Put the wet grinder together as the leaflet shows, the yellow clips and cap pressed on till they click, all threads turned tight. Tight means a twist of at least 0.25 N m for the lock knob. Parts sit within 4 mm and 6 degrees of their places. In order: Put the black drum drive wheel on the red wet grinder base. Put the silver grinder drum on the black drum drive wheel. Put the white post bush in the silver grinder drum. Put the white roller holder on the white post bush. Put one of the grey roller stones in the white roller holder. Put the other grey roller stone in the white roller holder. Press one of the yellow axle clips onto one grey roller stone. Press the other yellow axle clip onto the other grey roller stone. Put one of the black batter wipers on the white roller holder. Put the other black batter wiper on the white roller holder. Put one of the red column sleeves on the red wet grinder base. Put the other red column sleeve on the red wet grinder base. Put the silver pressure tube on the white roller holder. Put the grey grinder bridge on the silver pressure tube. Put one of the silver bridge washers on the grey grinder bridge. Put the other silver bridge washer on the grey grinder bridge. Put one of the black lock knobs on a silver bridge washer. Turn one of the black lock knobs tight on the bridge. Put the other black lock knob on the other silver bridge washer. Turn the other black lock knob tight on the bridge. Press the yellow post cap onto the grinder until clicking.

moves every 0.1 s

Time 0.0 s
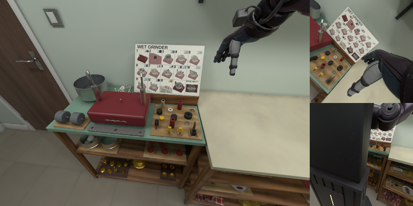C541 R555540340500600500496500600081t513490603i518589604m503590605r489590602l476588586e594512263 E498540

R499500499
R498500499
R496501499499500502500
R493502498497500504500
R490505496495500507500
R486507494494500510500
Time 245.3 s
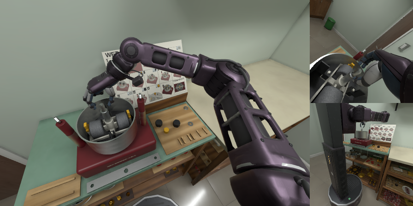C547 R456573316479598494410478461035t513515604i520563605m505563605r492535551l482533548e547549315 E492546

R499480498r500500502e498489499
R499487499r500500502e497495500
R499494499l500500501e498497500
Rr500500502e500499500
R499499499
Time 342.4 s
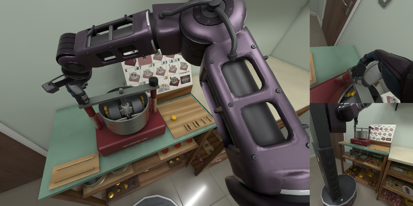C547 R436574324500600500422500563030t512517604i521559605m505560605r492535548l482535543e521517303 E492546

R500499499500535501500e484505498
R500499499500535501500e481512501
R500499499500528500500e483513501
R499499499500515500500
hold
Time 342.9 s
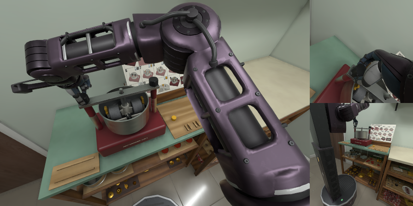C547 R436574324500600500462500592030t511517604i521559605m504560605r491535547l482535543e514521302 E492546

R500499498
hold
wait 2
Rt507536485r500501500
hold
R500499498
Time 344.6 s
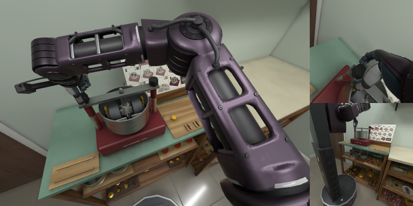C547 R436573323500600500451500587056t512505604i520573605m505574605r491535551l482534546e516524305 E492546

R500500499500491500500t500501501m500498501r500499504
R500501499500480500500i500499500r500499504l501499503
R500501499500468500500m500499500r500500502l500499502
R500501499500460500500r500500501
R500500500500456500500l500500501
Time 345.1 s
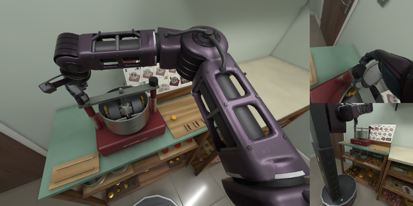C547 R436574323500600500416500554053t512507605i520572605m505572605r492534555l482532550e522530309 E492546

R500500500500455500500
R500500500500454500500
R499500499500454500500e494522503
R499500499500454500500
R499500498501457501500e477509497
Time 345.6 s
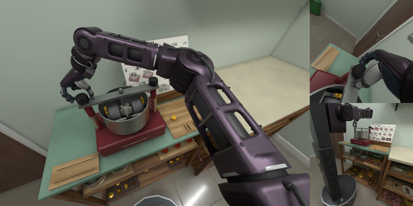C547 R436574323500600499402500478053t512507605i520572605m505572605r492534555l482533550e521542312 E492546

R499500498501472501500
hold
R500499499500498500500
R501500499
hold
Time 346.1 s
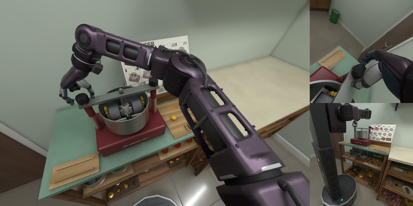C547 R436574323499600500408499462053t512507605i520572605m505572605r492534555l482533550e517544311 E492546

Rt500504500i500495500m500495500
hold
Rt500504500i500495500m500495500
Rt500504500i500495500m500495500
Rt500504500i500495500m500495500
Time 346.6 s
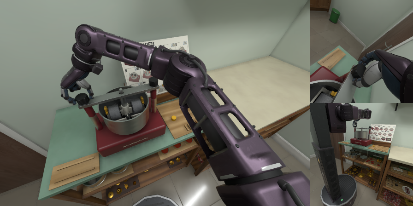C547 R436574323499600500408499462040t512512605i520564605m505565605r492534555l482533550e517544311 E492546

Rt500504500i500495500m500495500
Rt500504500i500495500m500495500
Rt500504500i500495500m500499500
Rt501507499i500497500m500497499
Rt502521495i499491498m500490497r500500498l500501498
Rt503534488i498484495m499483494l501500498
Rt504537486i498481494m499482493r500500498l501500498
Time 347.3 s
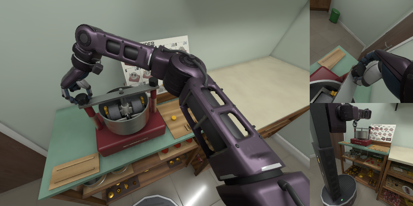C547 R436574323499600500408499462031t512517604i520560605m505561605r492534554l482533548e517544311 E492546

R499499499501503499500t505538485i497479493m499480492r500500498l501500498e502494499
R499499499501509499500r500500498e505490500
R500499499501518499500r500500498l500500498
R500499500500528500500t505538484m501482493r500500498l500500498
R500500500500534500500e518476498
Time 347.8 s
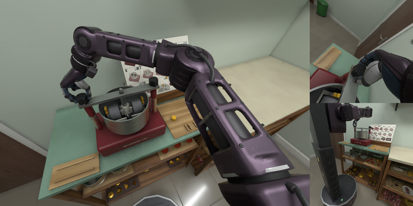C547 R436574323501600501401501484030t512517605i519559605m504559605r492534551l482533546e522539312 E492546

R500499499500536501500r500500498l500501498
R500499499500536500500
R500499499500536500500
R500499499501537500500m500481492r500501498l500501499e492465483
R500500499501538500500
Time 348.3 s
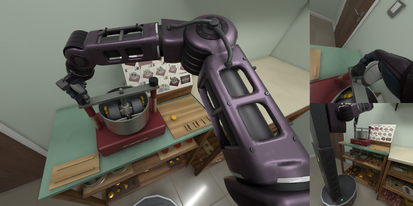C547 R436574323501600501411500545030t513517605i520560605m505560605r492534548l482534544e524523307 E492546

R500500499500538500500e484483487
R500499499500537501500e483499495
R500499499500529501500e486506499
R500499499500515500500t504538484r500501499
R500499499500505500500
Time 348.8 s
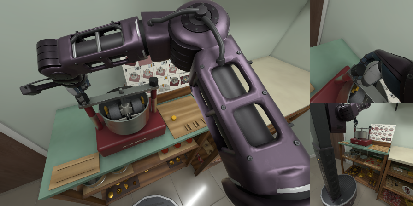C547 R436574323500600501446500584030t512517605i520559605m505560605r492535547l482535543e517520303 E492546

hold
hold
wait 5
R501499499500496500500t502520495i499489498m500490497
R501499499500493500500t499500500i500499500m500499500e505508506
R501499499500492500500t500498500i500502500m500502500
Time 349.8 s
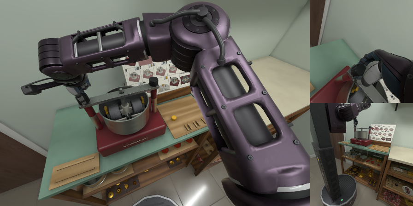C547 R436574324500600501442500582032t513516605i520561606m505561606r492536547l482535543e518522304 E492546

R500499499500494500500t499496500i500504500m500504500e505511507
R500499499500496500500t500490499i499510499m500510499r500500501l500500501
R500499499500497500500t500489499i499513499m500513499r500499505l500499503e502510505
Rt500494500i500507500m500507500r500499504
R499499499500498500500t500499500i500501500l501499504
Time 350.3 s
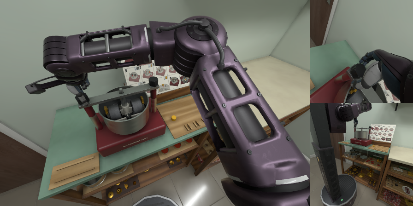C547 R436574324500600501436500577054t513506604i519572605m505572605r492535550l482534545e519526307 E492546

R499500499500490500500m500499500r500498503l500500503
R500501499500480500500t500502500i500499500
R500501499500466500500r500499503
R500501499499455499500r500501503l501499502
R500500500500449499500
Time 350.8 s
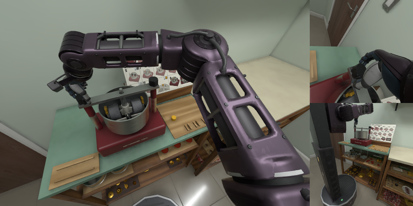C547 R436574323501600500414500551053t513507604i520572605m505572605r492533554l482534548e524533311 E492546

R500500500500447500500
R500500499500447500500e485526502
R499501498500451500500e477511496
R499500498500467501500
R499499498
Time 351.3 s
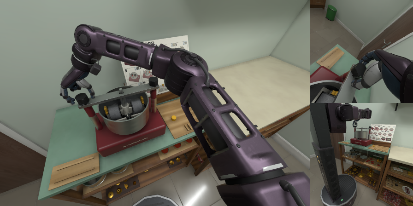C547 R436574323500600500407500464052t513507604i520572605m505572605r492534556l482533550e518543311 E492546

hold
hold
hold
Rt500505500i500495500m500495500
hold
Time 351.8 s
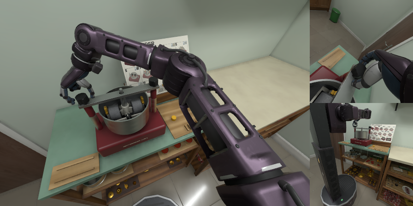C547 R436574323500600500408500462048t513509604i520569605m505570605r492534556l482533550e517543311 E492546

Rt500505500i500495500m500495500
Rt500504500i500495500m501495500
Rt500504500i500495500m501495500
Rt500504500i500495500m500495500
Rt500504500i500495500m500495500
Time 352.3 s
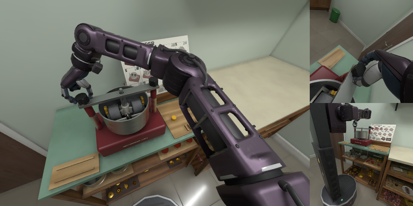C547 R436574323500600500408500462035t513515604i520562606m505562605r492534556l482533550e517543311 E492546

Rt500504500i500501500m499500500
Rt501513498i499494499m500494498r500500499l500500499
Rt502527492i499487496m500488495r500500497l500500498
Rt503536486i498480494m500482493
Rm499482493l501500498
R499499499500503500500t503535485i498480494m499481493r500500498l501500498e501494500
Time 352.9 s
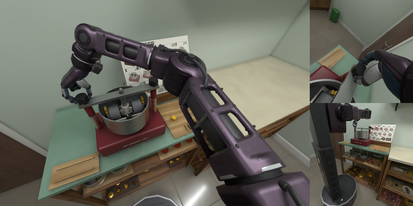C547 R436574323500600500408500462030t513518604i520561605m505561605r492534553l483533548e517543311 E492546

R499499499500508500500r500500498e507489500
R499499499501517500500r500500498l500500498
R499499499501528500500
R499499499500534500500t504536485r499500498l500500498
R499499500500537501500e513471494
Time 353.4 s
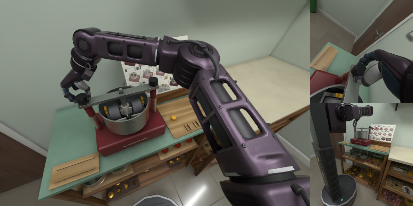C547 R436574323501600501400501496030t512518604i521560605m506561605r492534550l483533545e523536311 E492546

R499499500500537501500r500500498l500501498
R499499499500537501500
R499499500500537500500
R499499500500537500500r500501499l500501499
R500499500500537500500e484481486
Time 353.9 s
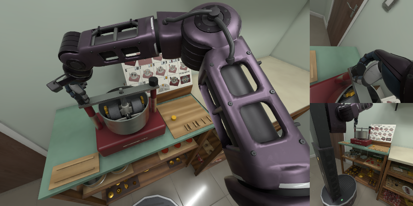C547 R436574323501600501418501557030t512518604i522560605m506561605r492534548l482534543e522520305 E492546

R500499500500537501500e483495493
R500499500501529501500e486504498
R500499500501516501500t505536484i496481494r499501499
hold
hold
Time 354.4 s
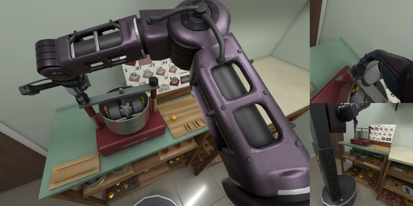C547 R436574323500600501446499584030t512518604i520560605m505561605r491535547l482535543e517519303 E492546

hold
R500499500500496500500t502520495i499490498m500490497
R500499500500492500500t499500500i501500500m501500500e506509507
R500499500500492500500t500498500i500502500m500502500
R500499500500494500500t499497500i500504500m500504500e505511507
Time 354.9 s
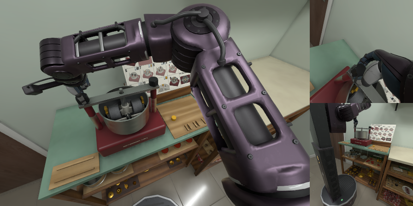C547 R436574324500600501440499580034t514515605i521562605m506562605r491535547l482535543e518522304 E492546

R500499499500495500500t499490499i499510500m500511500r500500501l500500501
R500499499t499489499i499511500r500499505l500499504e503509505
Rt499492500i500506500m500506500r500500504e501510505
R499499499500498500500t500499500r500499503l501498503
R499500499500490500500r500500502l501499503
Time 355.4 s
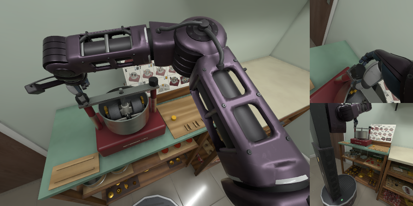C547 R436573324500600501436499577055t512504604i520572605m506572605r491535551l482533547e519526307 E492546

R500501498500479499500
R500501498499465499500t500501500r500500502
R500501499499455500500i499500500l500500501
R500500500500449500500r500500502l500500501
R500500500500448500500l500500501e497527506
